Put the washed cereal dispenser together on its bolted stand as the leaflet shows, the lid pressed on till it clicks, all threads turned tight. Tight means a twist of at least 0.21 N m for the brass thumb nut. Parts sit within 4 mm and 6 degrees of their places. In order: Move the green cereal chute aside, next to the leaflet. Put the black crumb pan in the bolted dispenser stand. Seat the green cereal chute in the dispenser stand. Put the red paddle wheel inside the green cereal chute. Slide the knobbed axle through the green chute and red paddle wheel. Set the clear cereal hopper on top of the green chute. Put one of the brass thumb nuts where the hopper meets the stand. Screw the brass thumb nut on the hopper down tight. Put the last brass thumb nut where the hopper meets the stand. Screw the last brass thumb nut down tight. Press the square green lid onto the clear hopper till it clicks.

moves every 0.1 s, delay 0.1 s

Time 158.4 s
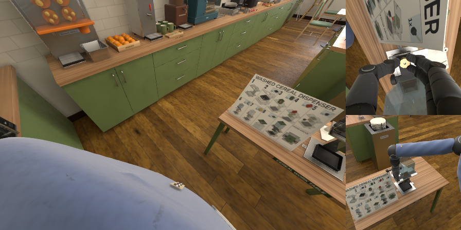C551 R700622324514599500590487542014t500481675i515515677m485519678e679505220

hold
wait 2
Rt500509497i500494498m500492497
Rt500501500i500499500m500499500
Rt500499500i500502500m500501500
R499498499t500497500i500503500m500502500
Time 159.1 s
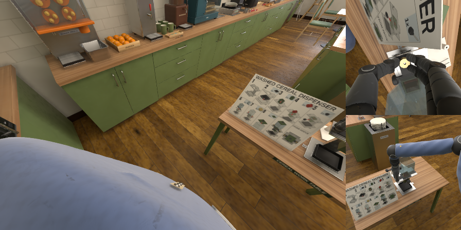C551 R700621325514599500591487539017t500480676i515516677m485521678e679504221

Rt500497500i500504500m500503500
Rt500497500i500504500m500503500
hold
Ri500503500
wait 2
R498498500500494500500i500500499
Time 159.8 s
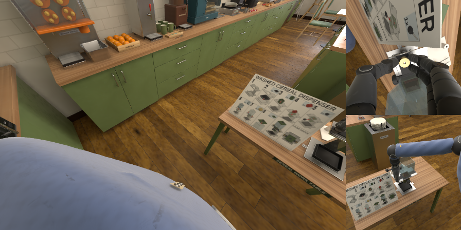C551 R700621324514599500591487538025t500476676i515522677m485525678e679504221

R498498499501483500500i500501500
R499498498501475500500t500499500i500502500
R500498497500473499500t500498500i500503501m500501500e501499489
R500498498500476499500
R499497499500481500500
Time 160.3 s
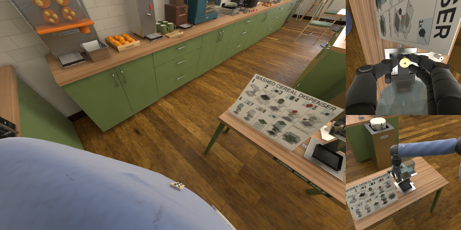C551 R700621324514599506570486570028t500475676i515524677m485525678e679503215

R499499499500488500500t500499501
hold
hold
hold
Rt500505500i500497501m500495500
Rt500506500i500496501m500494500
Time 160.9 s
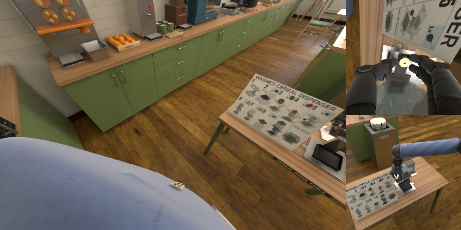C551 R700621324513599508560486579029t500473677i515525678m485526678e680504213

Rt500506500i500495500
Rt500506500i500494500m500494500
Rt500501500i500494500m500499500
Rt500508497i500494498m500494498
Rt500515493i500489495m500488495
Rt500519492i500486494m500486494
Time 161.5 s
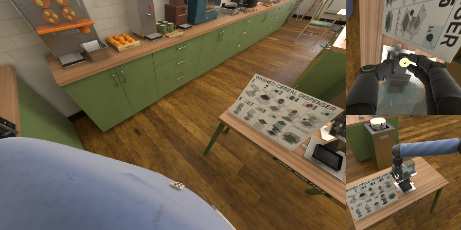C551 R700621324513599508560486579018t500479677i515520679m485520679e680504213

Rt500514494i500489496m500489496
R499497500500503500500t500516494i500488496m500488496
R498497501500507500500t500518492i500486494m500487495
R498497501500512500500t500520492i500484494m500486495e500501507
R498497501500516500500t500520491i500485494
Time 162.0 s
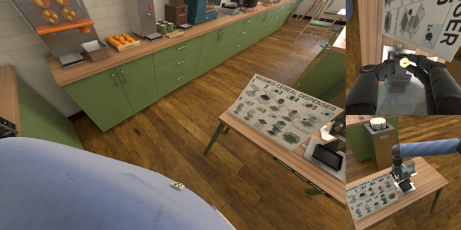C551 R700622324513599507564487576016t500481676i515519678m485518678e680504214

R497497502500519500500t500517493i500487495m500489496
R498497502500519500500t500518492i500487495m500487495
R498497502500519499500t500518492m500486494e499501511
R498497502500518499500m500485494
R499497501500513500500
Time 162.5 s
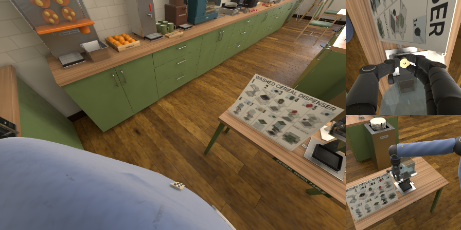C551 R700622324514599501587487547014t500482676i515516677m485519678e679504220

R499497501500508500500
hold
hold
R499498501499504499500
R499498501498507498500i500491496m500483493
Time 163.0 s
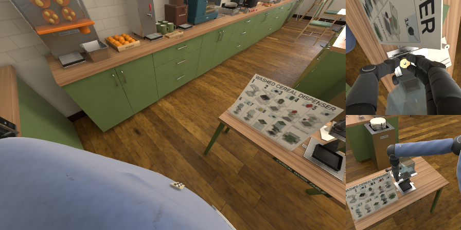C551 R700622325514599499591488539014t500481676i515515677m485520678e679505221

R499497502497508498500
R499498502496509498500e498505518
R500498502496508498500e503518516
R501498501497506499500e507526510
R501498499499504499500i500494498m500480493
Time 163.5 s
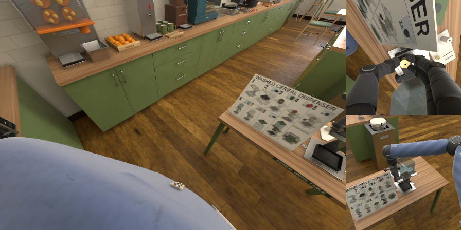C551 R700622325515598491595488528015t500481676i515514676m485522678e679507229

hold
hold
Rt500510496i500497499m500490496
Rt500499500i500500499m500499500
R500498499500501499500t500498500i500501500m500501500
R500498499t500497500i500503500m500503500
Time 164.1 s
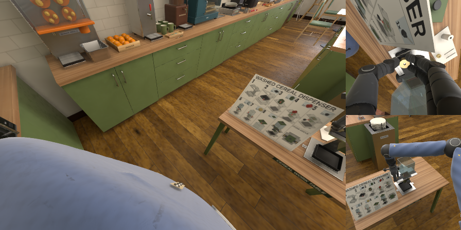C551 R700622325515598489596488525016t500479676i515514676m485522679e680511230

Rt500497500i500505500m500504499
Rt500495500i500509501m500504500
Rt500495500i500510502m500502500
Rt500497500i500510502
R497498498503491498500i500504501
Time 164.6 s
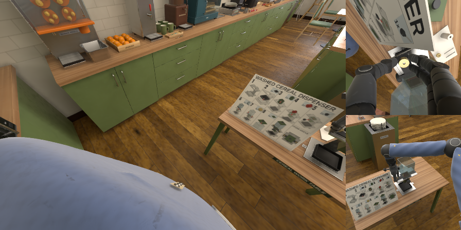C551 R700622325515598489596488525030t500473676i515525678m485526678e680511230

R498498495507473497500
R499497494508463498500
R499497496505463500500
R499498499501469500500e503504478
R499499500500477500500
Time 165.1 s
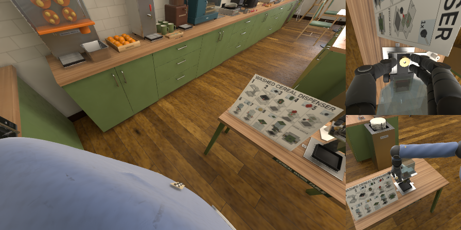C551 R700621324518598508566482573031t500473676i515526678m485526678e683513212

R498499500500486500500
hold
hold
hold
R499498500
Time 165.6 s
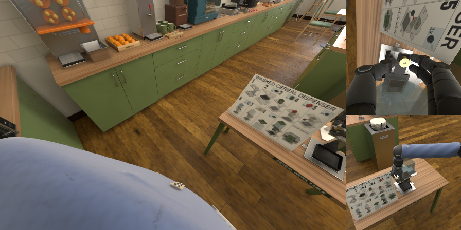C551 R700621324517598511557482580031t500473676i515526678m485526678e683513209

Rt500505500i500496500m500494499
hold
Rt500505500i500496500m500494500
Rt500505500i500496500m500495500
Rt500505500i500496500m500501500
Rt500499500i500496500m500501500
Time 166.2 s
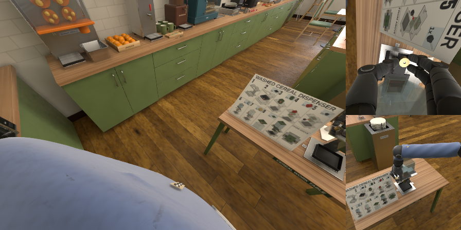C551 R700621324517598511557482580020t500478677i515521678m485522678e683513209

Rt500504499i500498500m500496499
Rt500511496i500493498m500489497
Rt500513495i500492497
Rt500514494i500491496m500489496
R499499500500501500500t500514494i500490496
R499499500501505500500m500489496
R498498501501511500500
R498498501500518500500t500516494i500489496m500488496
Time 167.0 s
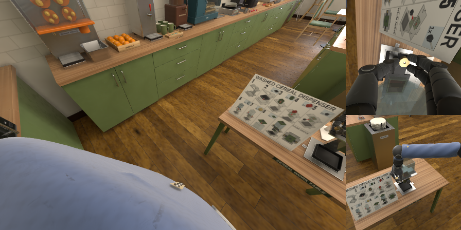C551 R700622324517598510562481577017t500480676i515519677m485519678e683513210

R498498501500522500500t500517493i500488496m500486496e498498517
R498498502500523499500t500519492i500487495m500486495
R499498501500523499500e497496518
R499499500500523500500i500490496m500485494e494488519
R499499500500519500500
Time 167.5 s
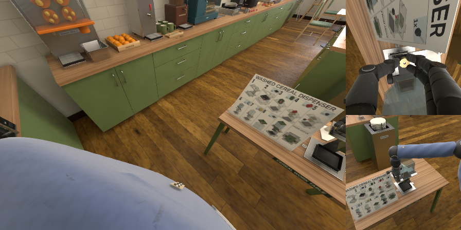C551 R700622324520598502587481546014t500481676i515515676m485519678e681509219

R500498499500513500500
R500498499500508500500i500492497m500482493
hold
hold
Rt500514494i500495498m500486495
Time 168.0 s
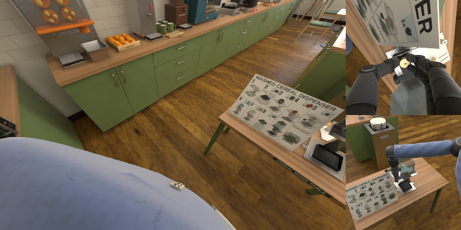C551 R700621325519598498593482532015t500480676i515515676m485520678e681509222

Rt500505498i500498499m500495498
R500499498t500499500i500501500m500501500
Rt500498500i500503500m500502500
Rt500497500i500504500m500503500
Rt500496500i500505500m500504500
Rt500489500i500514501m500508499
Rt500489500i500516502m500507500
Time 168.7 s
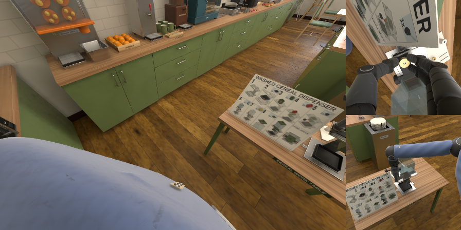C551 R700622325520598498593482530023t500476676i515519676m485525678e681509221

Rt500493500i500515502m500505500
Rt500498500i500505501
R500497499500499500500t500501500i500499500m500503500
R500493499500494501500i500497500m500503500
R499488499499489502500
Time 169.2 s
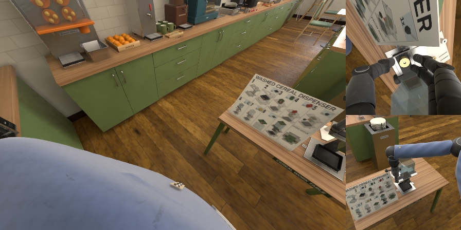C551 R700621324520598498593482532041t500468676i515532678m485529678e681509221

R499481499498486502500m500502500e497491498
R498476500496486502500m500499500e494485503
R498476501496490502500m500499500e492481508
R498480501497494501500e490478510
R498488500498497500500
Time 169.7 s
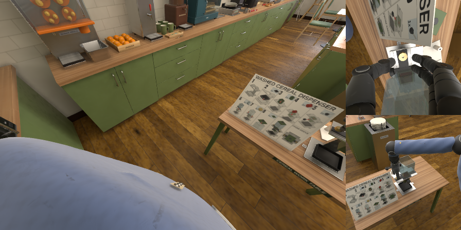C551 R700611324516599498584487553040t500468676i515531678m485531678e677499222

R499495499
hold
hold
R485500496498490501500t500499500i500501500m500501500
R471502492497479502500
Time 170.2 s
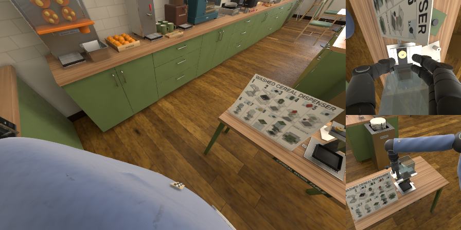C551 R700610324516599497582489556040t500468676i515531678m485531678e676497222

R462506489496472502500e500498492
R456510488495467502500e500497494
R453511488495465503500e500499495
R452511488495465503500e500499496
R451514490495465503500e501501500
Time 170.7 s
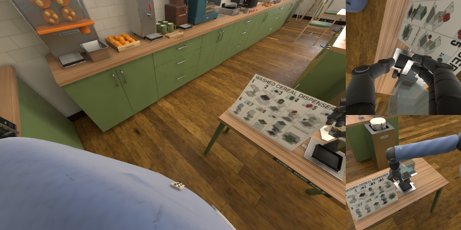C551 R677615318514599497536497593042t500467676i515532678m485532678e676495218

R451515492495465504500e501502505
R452518495496465504500e500504509
R453520497496465503500e500505513
R456520498496467503500e501507515
R462518498497470503500e500506515
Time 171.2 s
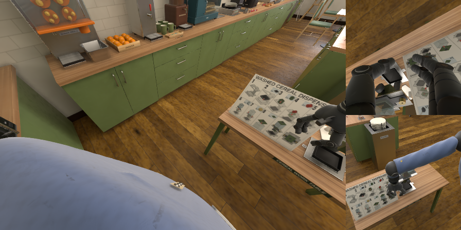C551 R651625314511599498469505595042t500467676i515532678m485532678e675495225

R471514498498477502500e501506510
R480508498499485502500e501504505
R489503499500492502500
R494500499500496501500
hold
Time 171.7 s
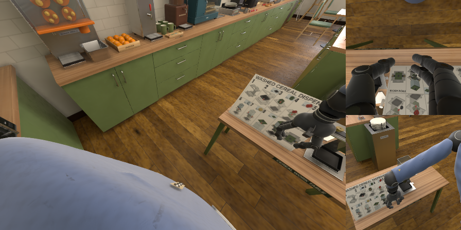C551 R640631313508600499440506580042t500467676i515532678m485532678e675496228

hold
R499499500
hold
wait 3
B500496500
B500491500
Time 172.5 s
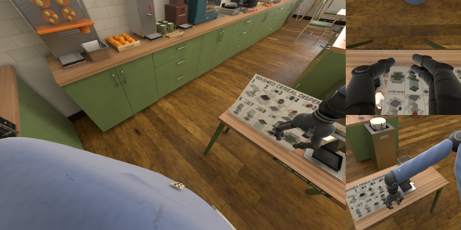C551 R639631313508600498440506579042t500467676i515532678m485532678e675496228

B500487500
B500483500
B501479501
B501475501
B501472500
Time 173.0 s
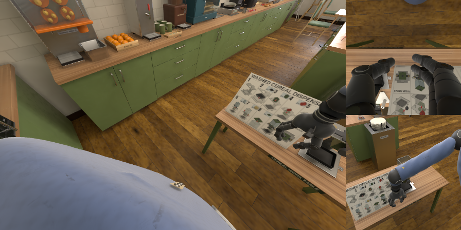C551 R640631313508600498440506579042t500467676i515532678m485532678e675496228

B501468500
B501464500
B501461500
B501458501
B501455501
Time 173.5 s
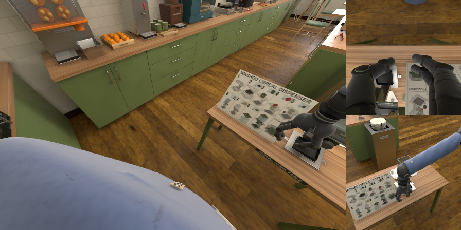C551 R640631313508600498440506579042t500467676i515532678m485532678e675496228

B501453500
B501452500
B502450501
B502448501
B501447501
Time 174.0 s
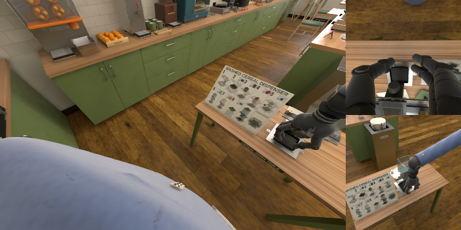C551 R640631313508600498440506579042t500467676i515532678m485532678e675496228

B501447501
B501447500
B502447500
B502447501
B501448501
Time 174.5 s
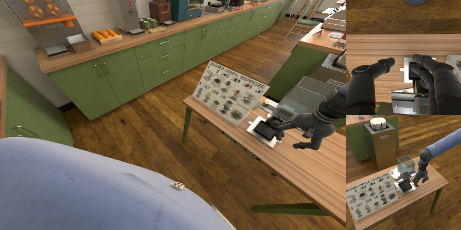C551 R639631313508600499440506579042t500467676i515532678m485532678e677496227

B501449501
B501451500
B501453500
B501455501
B502457501
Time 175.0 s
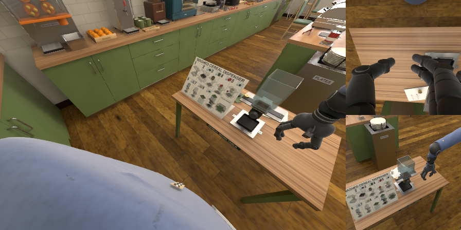C551 R639631314508600499440506579042t500467676i515532678m485532678e677496227

B502460500
B501464500
B500467501
B501470501
B501474500
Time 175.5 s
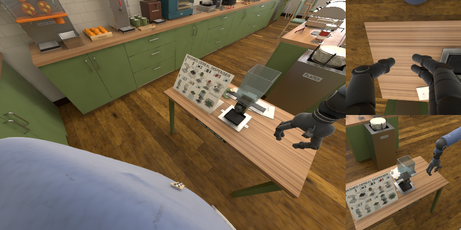C551 R639631314508600498440506579042t500467676i515532678m485532678e676496228

B500478500
B500482500
R498498500 B501486500
B501490500
B500495500
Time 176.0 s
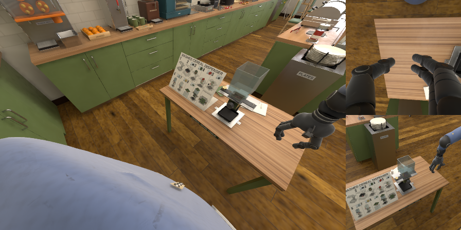C551 R639631314508600499440506579042t500467676i515532678m485532678e675496229

hold
hold
hold
hold
R505502512499491500500
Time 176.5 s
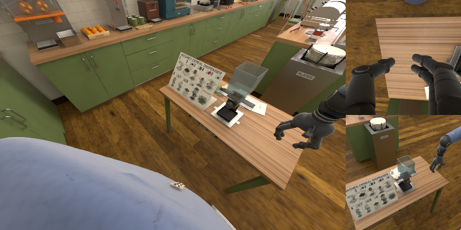C551 R639631313508600498440506579042t500467676i515532678m485532678e675496228

R511505526499482501500
R514506536498477502500e501514521
R516506542498474501500e502520525
R517506544499475501500e498515528
R517505545500477501500e492507532
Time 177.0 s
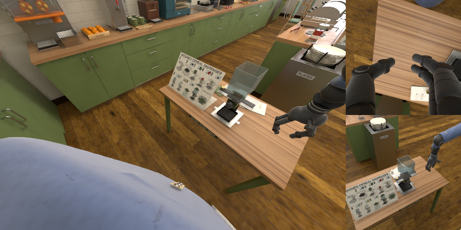C551 R647635331506600498414506551042t500467676i515532678m485532678e674502242

R516505546500478500500e491508533
R514506546500479500500e495521533
R512508546500481501500e494522534
R510509546500482501500
R507509547501481500500
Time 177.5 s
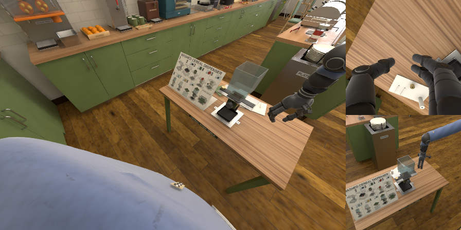C551 R656640357503600498401503513042t500467676i515532678m485532678e668509262

R504508548501481500500
R501508548500480500500e480518542
R498508548501479500500e480523542
R494510547501478500500
R490509546501477500500
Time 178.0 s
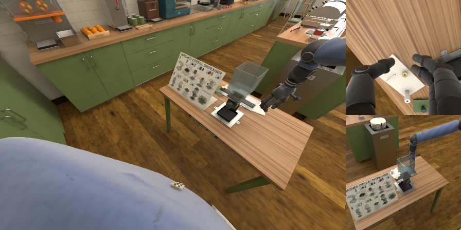C551 R658645380501600499403501478042t500467676i515532678m485532678e659516280

R485509542501476500500e472519540
R482509536501477500500e476523534
R485510525501481500500e482518524
R490509514501487500500e488513516
R494506505501492500500
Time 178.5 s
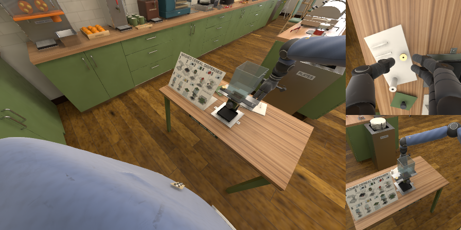C551 R651652402500600499422500437042t500467676i515532678m485532678e645525299

R497503501501496500500
hold
hold
hold
hold
hold
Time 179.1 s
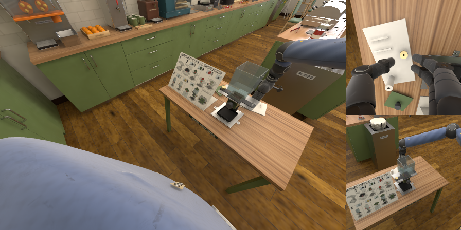C551 R650653403500600500425500433042t500467676i515532678m485532678e645525300

hold
R500498499
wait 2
R498499500
R498501500
R500511499
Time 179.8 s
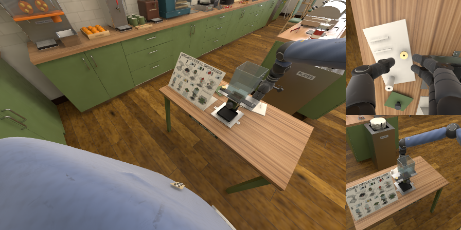C551 R650654403500600500425500433042t500467676i515532678m485532678e645526300

R502521498
R501521499
R500515500500500499500
R499511500
R498510499e499516504
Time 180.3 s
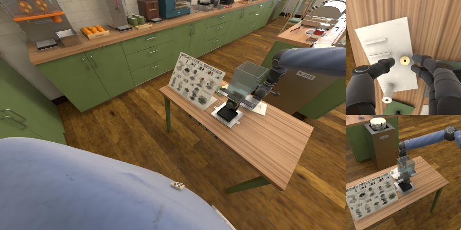C551 R651664403500600500426500433042t500467676i515532678m485532678e644532301

R498507499e501517502
R499504499e501516502
hold
hold
hold
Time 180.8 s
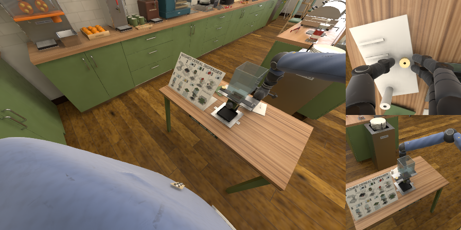C551 R651667403500600500425500433042t500467676i515532678m485531678e646537301

R499500500t500508500i500492500m500492500
Rt500511500i500488500m500488500
R498500500t500511500i500488500
R499501500500500500500t500511500i500503500m500488500
Rt500502499i500498499m500499499
Rt500501498i500497498
